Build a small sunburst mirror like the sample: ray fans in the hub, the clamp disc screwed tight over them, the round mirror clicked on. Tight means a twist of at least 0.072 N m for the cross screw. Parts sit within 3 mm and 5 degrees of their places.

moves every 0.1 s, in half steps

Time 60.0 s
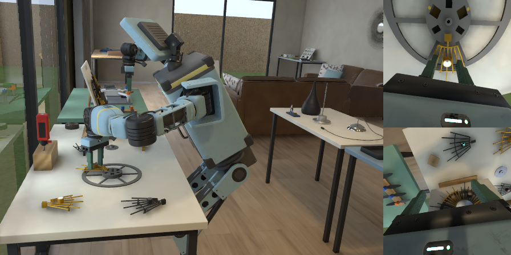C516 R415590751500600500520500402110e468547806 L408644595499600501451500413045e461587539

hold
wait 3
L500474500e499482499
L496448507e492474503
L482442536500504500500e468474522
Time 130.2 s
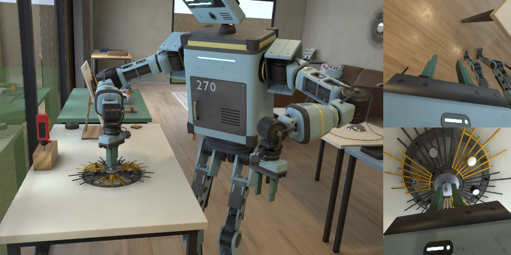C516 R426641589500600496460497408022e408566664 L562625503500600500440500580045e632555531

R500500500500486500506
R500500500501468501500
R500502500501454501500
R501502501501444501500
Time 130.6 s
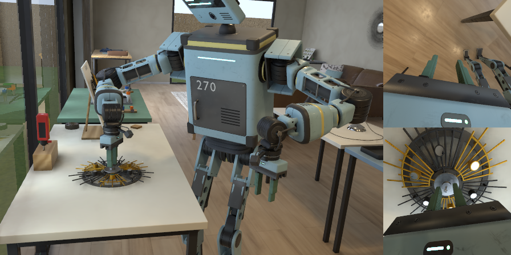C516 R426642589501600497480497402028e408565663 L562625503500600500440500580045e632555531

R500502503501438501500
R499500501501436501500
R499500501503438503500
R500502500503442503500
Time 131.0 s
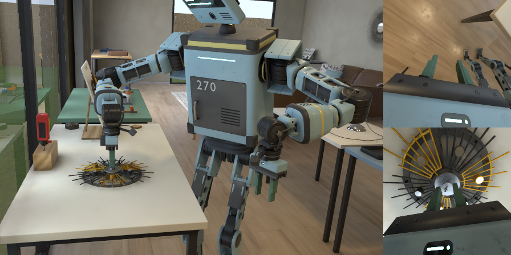C516 R426642590500600499527499404028e407564662 L562625503500600500440500580045e632555531

R500500500501454501500
R499498501501468501472
R499500501500484500500
R500502500
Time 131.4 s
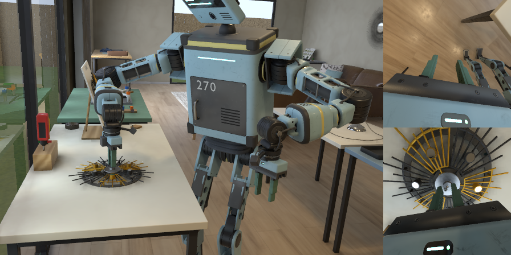C516 R426642590500600500551500414014e407563661 L562625503500600500440500580045e632555531

R500502500500500500500
hold
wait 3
R500498500
R501496499
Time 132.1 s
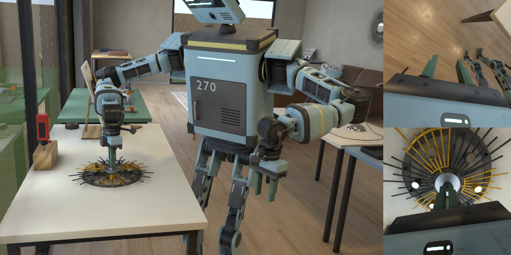C516 R426642590500600500551500414008e407563661 L562625503500600500440500580045e632555531

hold
R501498499
hold
hold
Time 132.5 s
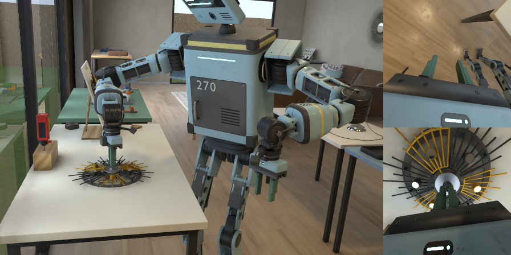C516 R426641589499600500551500414008e407563661 L562625503500600500440500580045e632555531

R500500500503500503500
R500500500507500507500
R500500500507500510500
R500498500506500508500
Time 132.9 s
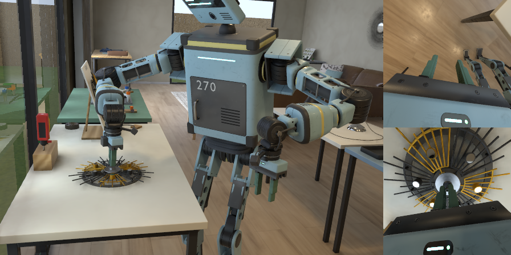C516 R426641589495600504551506414008e408564658 L562625503500600500440500580045e632555531

R500500500506500506500
R500500500504500504500
hold
hold
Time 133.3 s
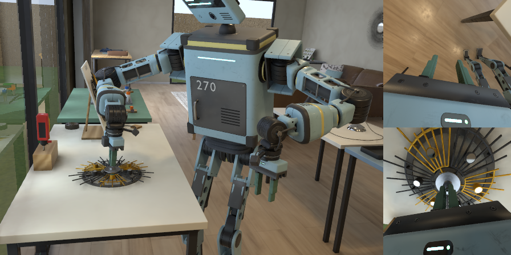C516 R426641589492599506550510414008e408564656 L562625503500600500440500580045e632555531

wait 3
R499502501
hold
R500502500
R500504500
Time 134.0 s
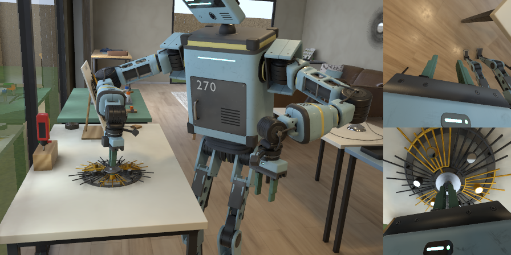C516 R426641589492599506550510414008e408564657 L562625503500600500440500580045e632555531

R500506500
R500506500
R500506500
R500504500
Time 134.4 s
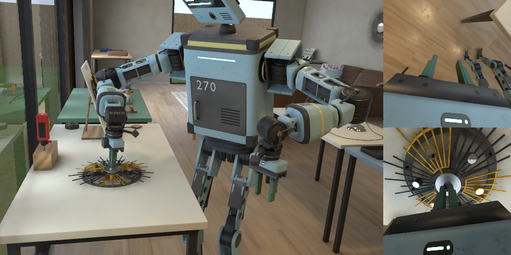C516 R426643590492599506550510414008e408564656 L562625503500600500440500580045e632555531

R500502500
hold
hold
R500500500500500500514
hold
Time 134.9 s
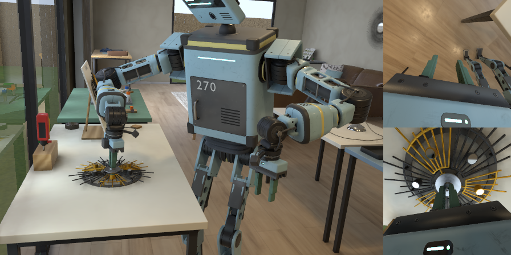C516 R426643590492599506550510414017e408565656 L562625503500600500440500580045e632555531

hold
hold
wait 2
R497472500500506500500
R490442502500514500540
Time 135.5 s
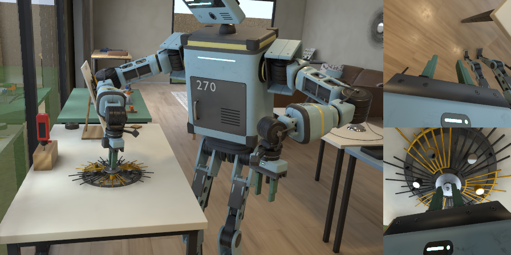C516 R426641590492599506549510413022e408564657 L562625503500600500440500580045e632555531

R470420508499532499540
R448414514499548499540
R427416518499560499532
R417426520497566497500e487458537
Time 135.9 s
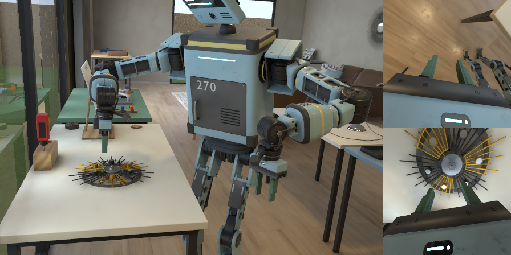C516 R415623592495600507518508402072e405556663 L562625503500600500440500580045e632555531

R414436520497568497500
R415442519497570497500
R415446519496570499500
R415450519496570501500
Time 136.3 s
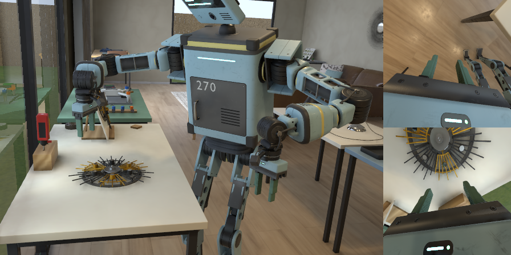C516 R397610596500600506466505406075e403549670 L562625503500600500440500580045e632555531

R413454519496568501500
R410454519497568500500
R406454520497568500500
R400454520497568503500
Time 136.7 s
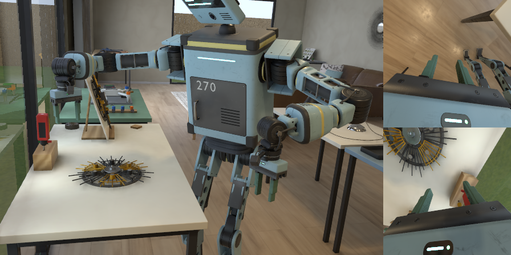C516 R377599600502600502423503436075e403546671 L562625503500600500440500580045e632555531

R399456522497564503500
R403460520497556503500
R420468517497542503500
R439476511500526503500
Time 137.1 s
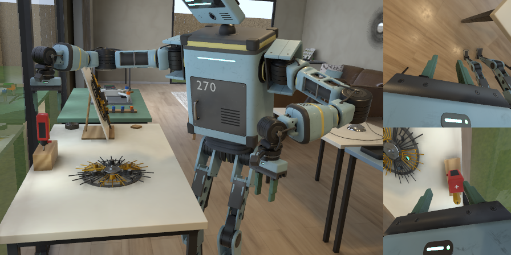C516 R356591605501600500404501473075e402542667 L562625503500600500440500580045e632555531

R468488505500512503500
hold
R499500501
hold
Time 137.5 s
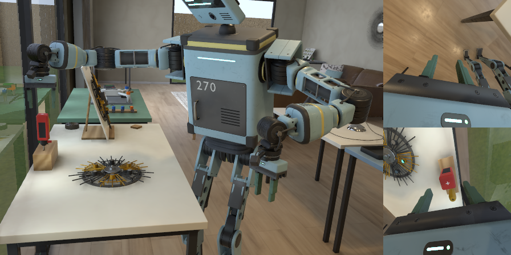C516 R352589606500600500402500479075e402542664 L562625503500600500440500580045e632555531

R500502500
R499518499
R497538497501500501500
R497552497
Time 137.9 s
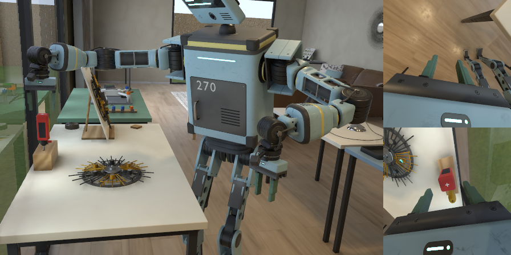C516 R352592606500600500402500478075e402543664 L562625503500600500440500580045e632555531

R499556499
R499554501
R500552500
R500544500
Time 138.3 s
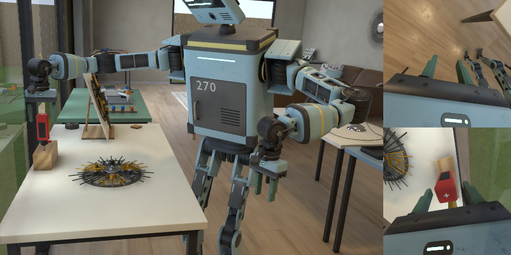C516 R352605605499600500402499478075e403547663 L562625503500600500440500580045e632555531

R500534500
R500524500500502500500
R500516500501502501460
R500510500501500501460
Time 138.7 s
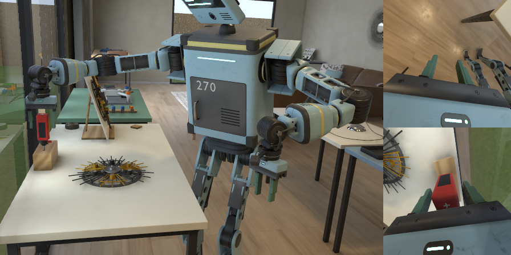C516 R352611606499600501402499479070e403550663 L562625503500600500440500580045e632555531

R501504499500500500460
R500502500499500499460
R500500500500500500460
R500500500500500500490
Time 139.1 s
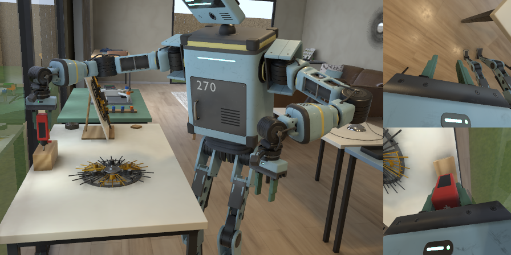C516 R352611606499600501402499479042e403550663 L562625503500600500440500580045e632555531

R500500500500500500490
R500500500500500500490
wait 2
R500474500
R500446500
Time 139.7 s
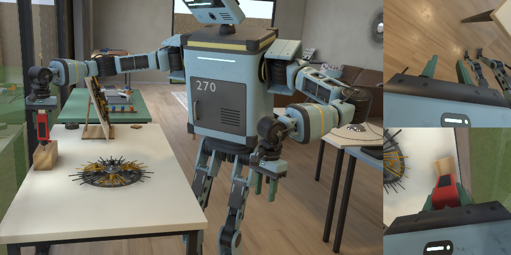C516 R352610605499600501402499479042e403549663 L562625503500600500440500580045e632555531

R500416500
R507404498500496500500
R538406492500486500500e498462523
R572424486500476500500
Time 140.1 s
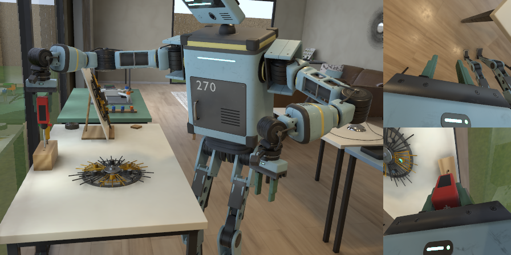C516 R355591605499600501403499475042e402542666 L562625503500600500440500580045e632555531

R600452480500466500500
R616480475501460499500
R621496475501456499500
R623502474500454497500
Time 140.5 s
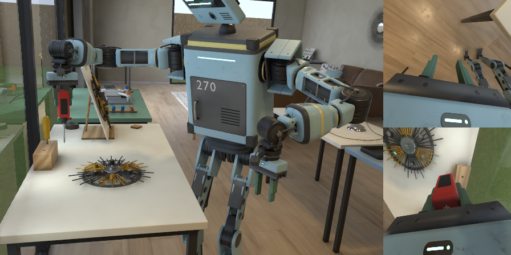C516 R378585600498600501414499448042e402541672 L562625503500600500440500580045e632555531

R623506474500452497500
R623508474500452497500
R623510474500454500500
R621518472500456500500e501506470
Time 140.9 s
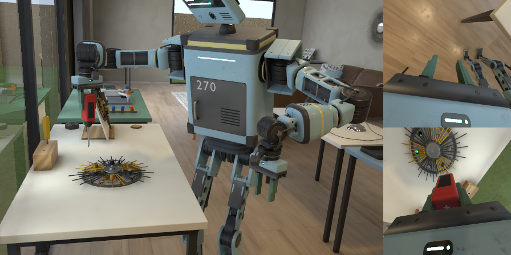C516 R404586594498600500437499422042e402543671 L562625503500600500440500580045e632555531

R613530475500462497500
R599542478500468497500
R566554486501478499500
R531550491501486499500
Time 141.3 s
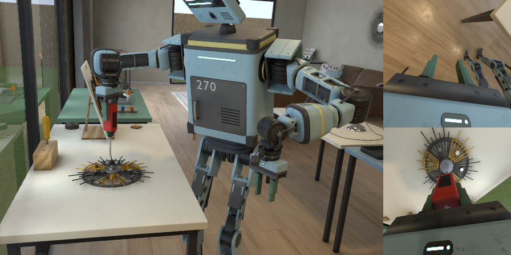C516 R425595590499600500458500409042e403547664 L562625503500600500440500580045e632555531

R508530497
R503510500
hold
hold
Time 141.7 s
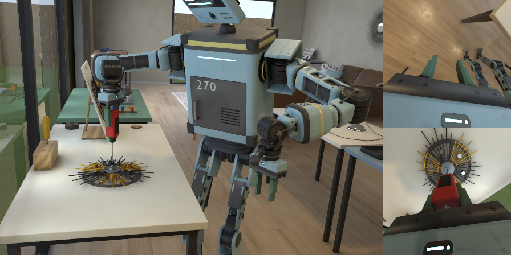C516 R426599589500600501460500408042e403548663 L562625503500600500440500580045e632555531

R499506499
R497512497
R497510497
hold
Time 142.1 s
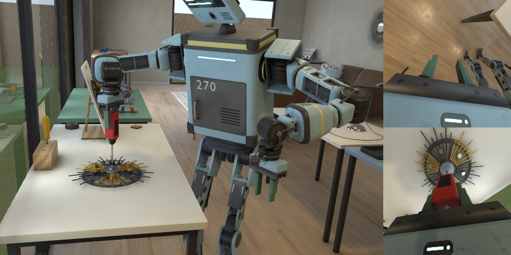C516 R425601589500600501460501408042e404549663 L562625503500600500440500580045e632555531

hold
hold
R500500500
R500506500
R500510500
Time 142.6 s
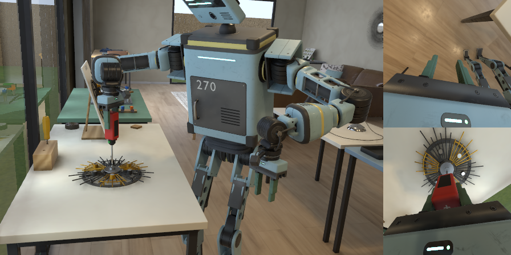C516 R425602589500600501460500408042e404549663 L562625503500600500440500580045e632555531

R500512500
R500512500
R500514500
R500514500500502500500
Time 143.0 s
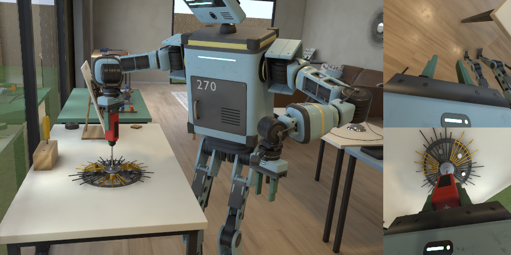C516 R426603589500600501460501408042e404550663 L562625503500600500440500580045e632554531

hold
hold
hold
hold
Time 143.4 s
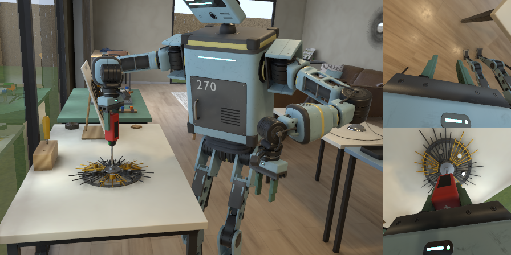C516 R426603589500600501460501409042e404550662 L562625503500600500440500580045e632555531

hold
hold
R499512501499502499500
hold
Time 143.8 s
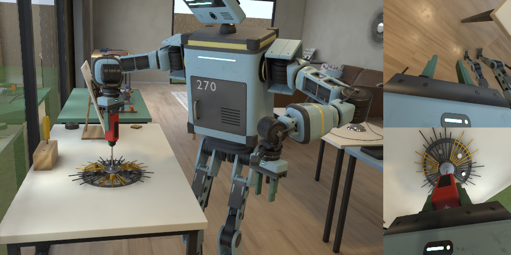C516 R425603589500600501459501409042e404550663 L562625503500600500440500580045e632555531

R500512500
hold
R500512500
R500514500
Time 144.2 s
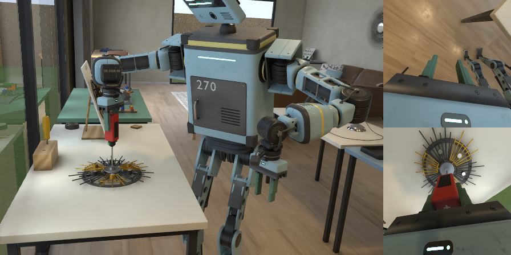C516 R425603589500600501459501409042e404550663 L562625503500600500440500580045e632555531

hold
hold
hold
R500512500500502500500
